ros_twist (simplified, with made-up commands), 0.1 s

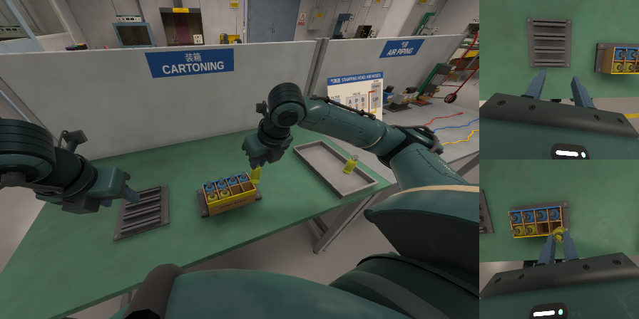R 402 -213 182, 32 3 -95, 9 -100 0, 17. L 412 136 184, 33 -8 -94, -25 -97 0, 50. Base. Head -23 41. Camera 107 -33 497, 69 -29 -66, -39 -92 0

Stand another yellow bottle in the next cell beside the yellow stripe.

right_twist: {linear: {x: 0.032, y: 0.149, z: -0.029}, angular: {x: -0.02, y: 0.01, z: 0.31}}
right_gripper: {position: 0.000}
left_twist: {linear: {x: 0.000, y: 0.000, z: 0.000}, angular: {x: 0.00, y: 0.00, z: 0.00}}
left_gripper: {position: 0.050}
cmd_vel: {linear: {x: 0.000, y: 0.000}, angular: {z: 0.00}}
head: {pan: 0.00, tilt: 0.00}
